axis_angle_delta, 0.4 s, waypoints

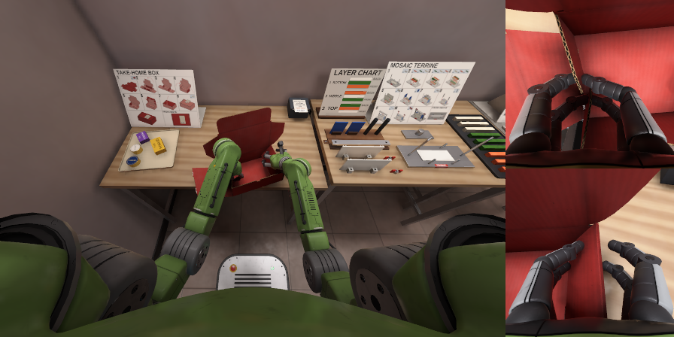R 604 -93 56, 74 27 -62, 33 -94 -2, 34, tips 18 -15 147, 18 35 147, -18 26 147, -18 -40 147. L 493 99 36, 18 5 -98, 24 -97 0, 0, tips 19 -6 138, 18 -20 145, -18 -7 140, -18 7 140. Base. Head 0 57. Camera 99 1 726, 54 0 -84, 0 -100 0

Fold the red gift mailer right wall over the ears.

right position: 0.6 -0.3 -0.7; rotation: -0.42 -0.91 -0.04 2.0; gripper: 3.4; thumb: 0.0 0.1 0.0; index: 0.0 0.0 0.0; middle: 0.0 -0.8 0.0; ring: 0.0 0.0 0.0
left position: -0.1 0.0 -0.7; rotation: -0.31 0.90 -0.31 0.4; thumb: 0.0 -0.6 -0.4; index: 0.0 1.4 -0.4; middle: 0.0 1.3 -0.6; ring: 0.0 -1.0 -0.4
base: 0.0 0.0 0.0
